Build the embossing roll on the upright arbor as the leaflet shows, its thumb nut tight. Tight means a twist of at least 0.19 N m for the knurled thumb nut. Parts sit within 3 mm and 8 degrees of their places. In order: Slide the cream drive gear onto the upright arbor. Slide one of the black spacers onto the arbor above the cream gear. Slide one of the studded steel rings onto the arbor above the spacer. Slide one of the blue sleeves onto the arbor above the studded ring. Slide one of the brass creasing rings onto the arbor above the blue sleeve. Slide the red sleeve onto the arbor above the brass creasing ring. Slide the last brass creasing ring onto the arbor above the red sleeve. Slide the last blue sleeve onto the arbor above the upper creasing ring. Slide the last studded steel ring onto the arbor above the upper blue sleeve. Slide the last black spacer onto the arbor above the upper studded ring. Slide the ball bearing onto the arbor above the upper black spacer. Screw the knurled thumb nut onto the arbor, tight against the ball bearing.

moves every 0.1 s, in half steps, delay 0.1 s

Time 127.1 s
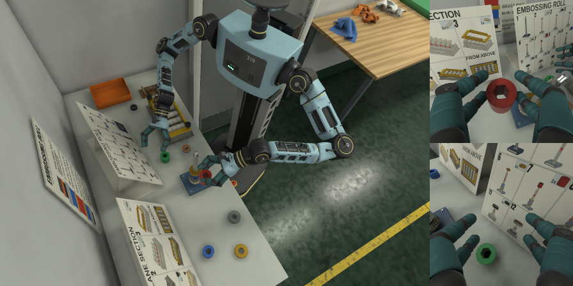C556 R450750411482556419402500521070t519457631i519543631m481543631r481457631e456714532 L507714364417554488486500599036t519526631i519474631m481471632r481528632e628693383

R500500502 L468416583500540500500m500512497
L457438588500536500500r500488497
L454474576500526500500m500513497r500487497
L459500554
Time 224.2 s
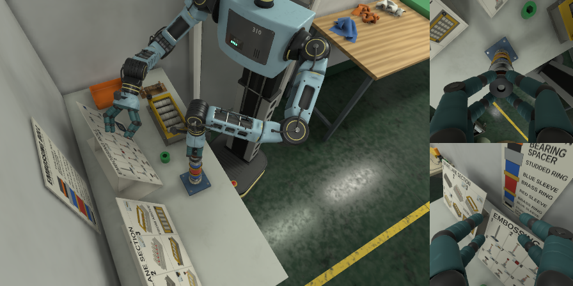C556 R431690387479556420403500525051t519466631i519534631m481534631r481466631e455686502 L498714384500600500532500595012t519514630i519486630m481486630r481514630e574667378

L502498502498638500500t500497499i500506498r500493498
L502498502498638500500i500505498m500506498r500494498
L502498502498638498500t499498499m500505498r500495498
L502498502500638498500i500504498
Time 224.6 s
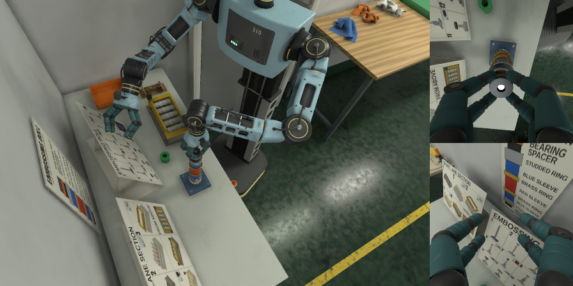C556 R431690387479556420403500525051t519466631i519534631m481534631r481466631e455687502 L498714384500600499593501538013t519514630i519485630m481485630r481515630e574663376

L502500502500638498500m500504498
L502498502500638500500m500505498e498478492
L502498502498638500500t500496499i500507498m500507497r500493497
L502498502498638500500i500508498m500509497r500491497
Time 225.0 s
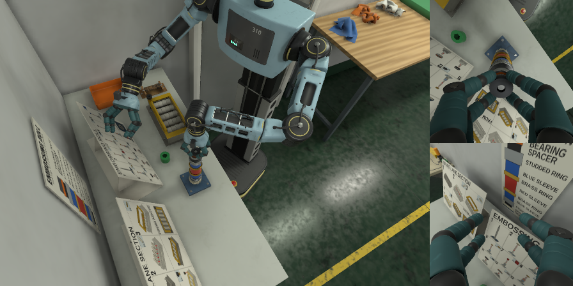C556 R431690387479556420403500525051t519466631i519534631m481534631r481466631e455687502 L498714384500600500589500454013t519514630i519485630m481485630r481514630e574659375

L502498502498636500500t500495498i500509497
L502498502498636498500m500509497
L502498502498638498500t499496499i500507497m500508497r500492497
L502498502498638500500e495478495
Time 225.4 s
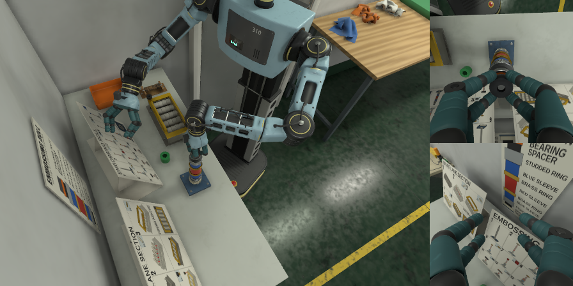C556 R431690387479556420403500525051t519466631i519534631m481534631r481466631e455687502 L498714384500600500524500403012t519513630i519486630m481486630r481514630e574657374

L502498502498638500500t499497499i500506498m500507498r500493497
L502498502500638500500m500506498
L502498502498638500500t500497499i500505499r500494498
L502498502498638500500t500498499
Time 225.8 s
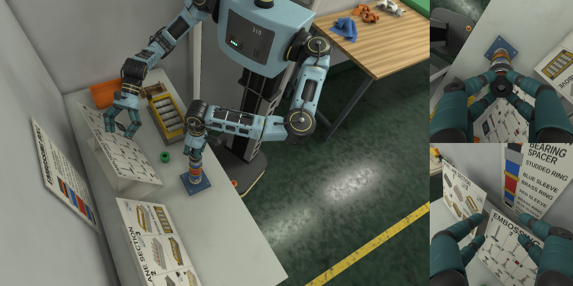C556 R431690387479556420403500525051t519466631i519534631m481534631r481466631e455687502 L498714384500600500442500418012t519514630i519485630m481485630r481515630e574654373

L502498502498638500500
L502498502498630500500i500505498m500505498
L502498502498590500500
L502498502500544500500
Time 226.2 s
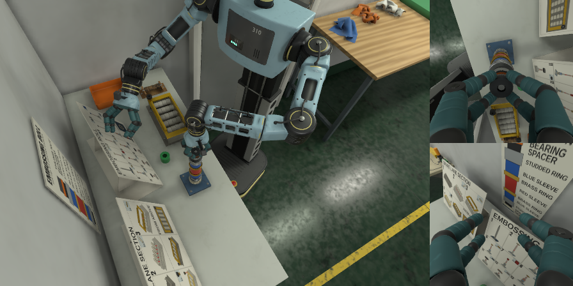C556 R431690387479556420403500525051t519466631i519534631m481534631r481466631e455687502 L498714384500600500402500481013t519514630i519486630m481486630r481515630e574653373

L502498502500514500500
Lt499496499i500506498m500506498r500493497
Lm500507498r500492497
L502498502500498500500t500497499i500505498m500505498r500494498
L502498502500496500500t500499500i500502500m500502500r500498500
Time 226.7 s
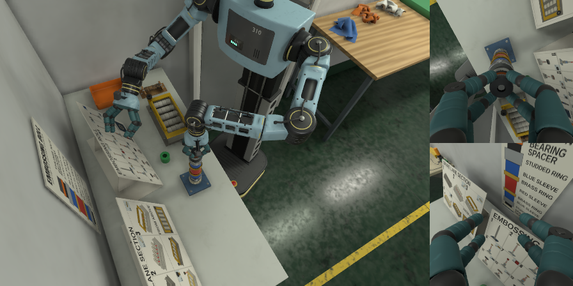C556 R431690387479556420403500525051t519466631i519534631m481534631r481466631e455687502 L498714384500600500401500487012t519514630i519486630m481486630r481515630e574653373

L502498502500492500500t500501500i500499500m500499500r500501500
L502498502500490500500t500503500i500497500m500497500r500503500
L502500502500482500500t500505500i500495500m500495500r500505500
L502500502500446500500e498498500
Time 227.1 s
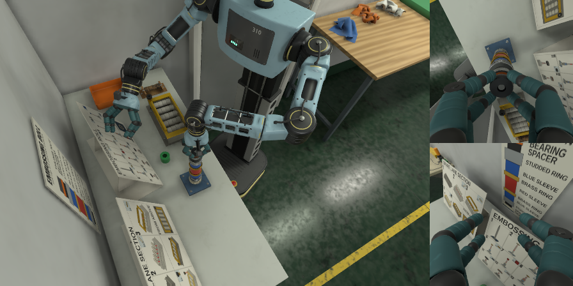C556 R431690387479556420403500525051t519466631i519534631m481534631r481466631e455687502 L498714384500600500402500482017t519517631i519484630m481483631r481517631e574653373

L502500502500406500500r500503500
L502498502500378500500t500502500i500498500m500498500r500503500
L502498502500368502500t500502500i500498500m500498500
L502498502500366502500t500502500i500498500m500498500
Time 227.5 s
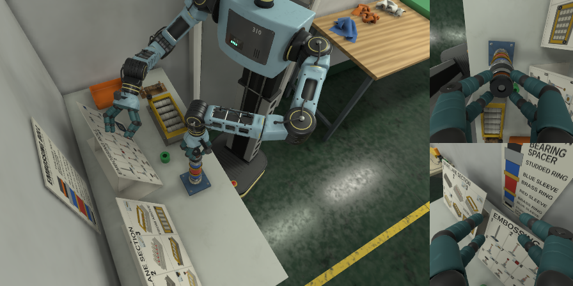C556 R431690387479556420403500525051t519466631i519534631m481534631r481466631e455686502 L498714384500600500427500432024t519520631i519480630m481480631r481521631e574654373

L502498502502366502500i500498501
L502500502502366500500e497508503
L500500500502366500500
L500500502502366500500
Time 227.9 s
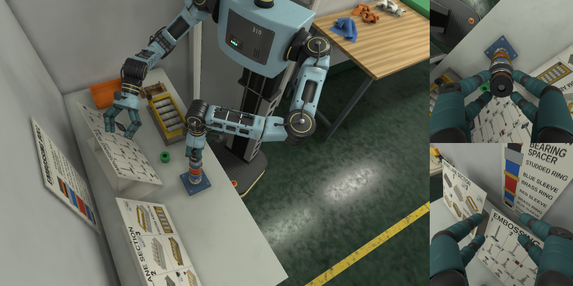C556 R431690387479556420403500525051t519466631i519534631m481534631r481466631e455687502 L498714384500600500501500400028t519522631i519478631m481478631r481522631e574656374

L502498502502366500500
L502498502500368500500
L502498502500368500500
L502500502500366502500
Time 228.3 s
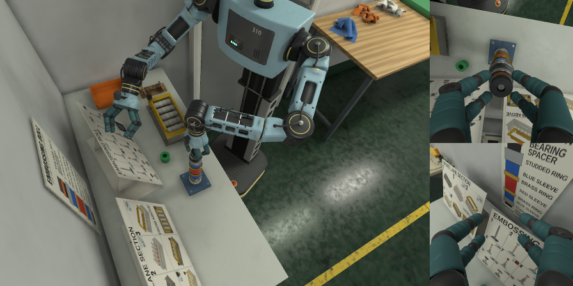C556 R431690387479556420403500525051t519466631i519534631m481534631r481466631e455687502 L498714384500600500575499434028t519522631i519478631m481478631r481522631e574659375

L502500502500366502500e499512504
L502500502502366502500
L502498502502366502500
L502498502502366502500
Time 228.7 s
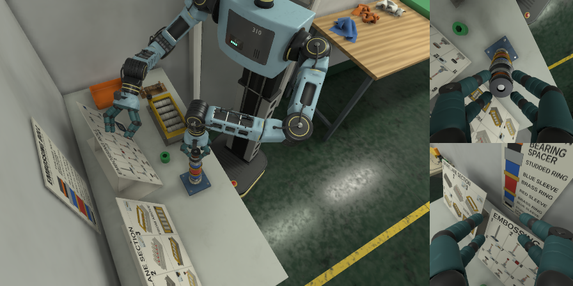C556 R431690387479556420403500525051t519466631i519534631m481534631r481466631e455687502 L498714384500600500599500511028t519522631i519478631m481478631r481522631e574662376

L502500502500366500500
L502500502500366500500
L500500502500366500500e496516509
L502500502500366502500
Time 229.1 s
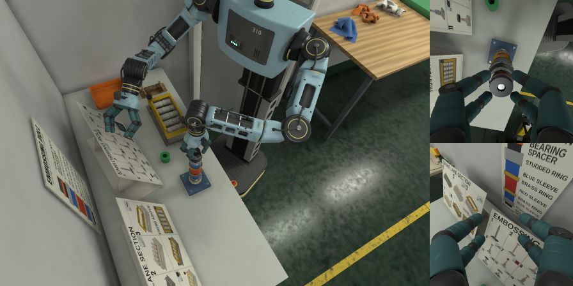C556 R431690387479556420403500525051t519466631i519534631m481534631r481466631e455687502 L498714384500600500559500581028t519522631i519478631m481478631r481522631e574666378

L502498502500374502500
L502498502500414502500
L502498502500458500500
hold
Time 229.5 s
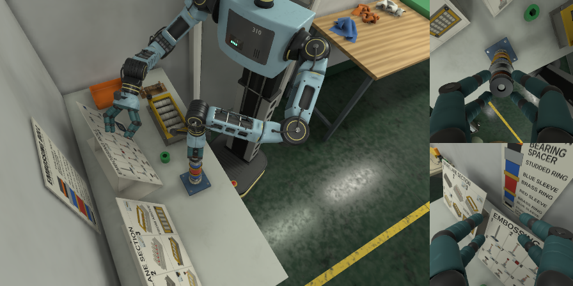C556 R431690387479556420403500525051t519466631i519534631m481534631r481466631e455687502 L498714384500600500495500600028t519522631i519478631m481478631r481522631e574668379

L502500502500498500500
hold
Lt500496500i500505500m500504500r500495500
L502498502500504500500
L502498502500508500500t500496500i500505500m500504500
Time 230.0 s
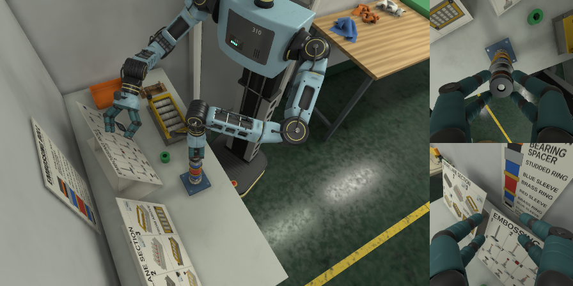C556 R431690387479556420403500525051t519466631i519534631m481534631r481466631e455687502 L498714384500600500493500600024t519520631i519480631m481480631r481520631e574668379

L502498500500510500500t500496500i500505500m500504500r500496500
L502500500500512500500t500498500i500501500m500502500r500499500
L502500502500512500500t500495498i500510496m500509497r500491497
L502500502500518500500t500490496i500518493m500516494r500482493
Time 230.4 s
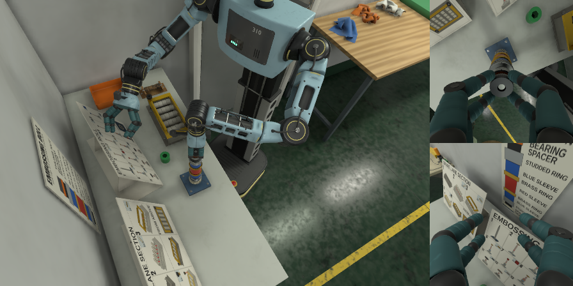C556 R431690387479556420403500525051t519466631i519534631m481534631r481466631e455687502 L498714384500600500499500600017t519516631i519483631m481483631r481517631e574668379

L502498502498550500500t500489496i500519492m500517493r500481492
L502498502498586500500t499491497m500513495r500484493
L500498502498612500500t499493497i500516493m500511495r500486494e498476490
L500498502500620500500t499492497i500517492r500485493
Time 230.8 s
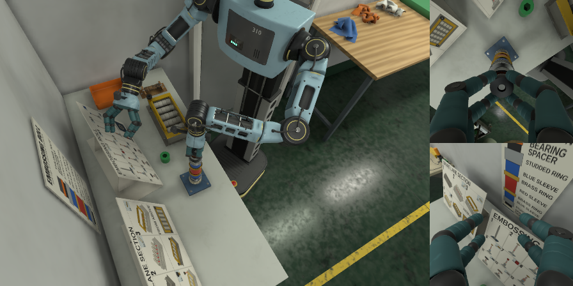C556 R431690387479556420403500525051t519466631i519534631m481534631r481466631e455686502 L498715384500600499534501594012t519513630i519486630m481488629r481513630e574666378

L502498502500624500500i500518492m500512495r500484493
L502498502500624500500t499491496i500519491m500514493r500483492
L503498503498624498500
L503498503498624498500m500513494r500484493
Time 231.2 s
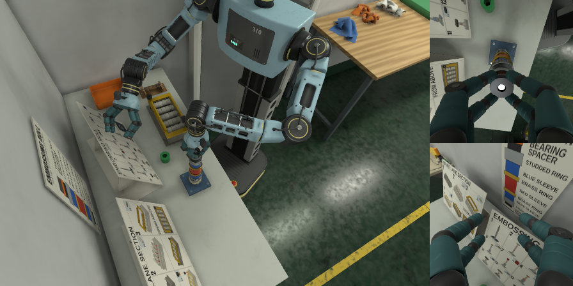C556 R431690387479556420403500525051t519466631i519534631m481534631r481466631e455686502 L498715384500600500590500544011t519513629i519486630m481488629r481513630e574663376

L503498503498624500500
L502498502500622500500e496480493
L502498502500622500500
L502498502498624498500m500514494r500483492
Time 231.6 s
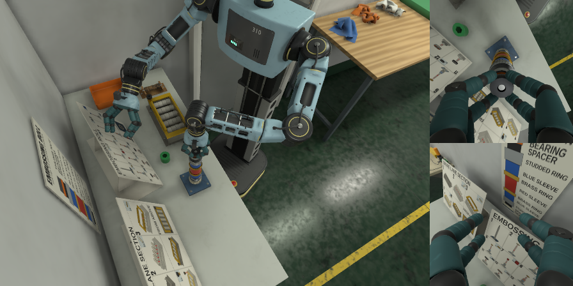C556 R431690387479556420403500525051t519466631i519534631m481534631r481466631e455687502 L498715384500600500595500469011t519513629i519486630m481488629r481513630e574660375

L502498502498624500500
L504498501498620500500
L504498501498600500500
L504498501498578500500
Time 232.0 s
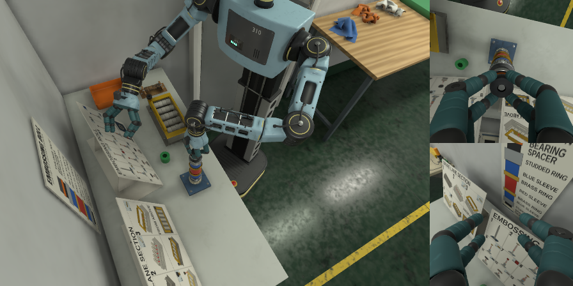C556 R431690387479556420403500525051t519466631i519534631m481534631r481466631e455687502 L498715384500600500548500413011t519513629i519486630m481488629r481513630e574658374

L504498501498562500500
L504496501500556500500e493486497
L504496501500556500500
L504496501498556500500
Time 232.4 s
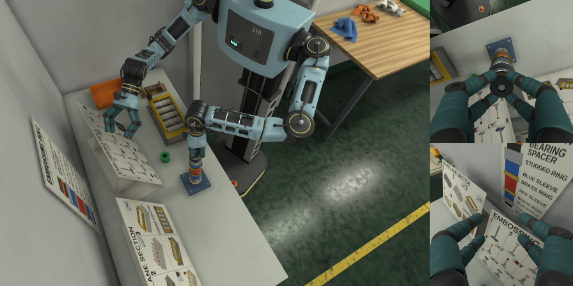C556 R431690387479556420403500525051t519466631i519534631m481534631r481466631e455687502 L498715384500600500510500401011t519513629i519486630m481488629r481513630e574656374

L504498501498556500500
L502496502498556500500
L504496499500556500500
L504496499500554500500
